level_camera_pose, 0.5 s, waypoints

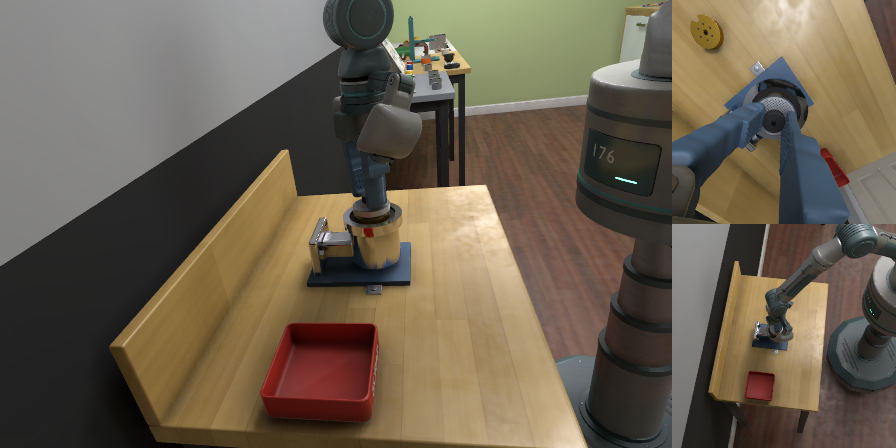R 23 258 587, -1 100 -1, 45 0 -89, 25. Base. Camera 389, -6 45 89, 99 14 0
R506565397499600499545500411025 B500500500

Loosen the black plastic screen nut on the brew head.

R508565400499600500599501512000
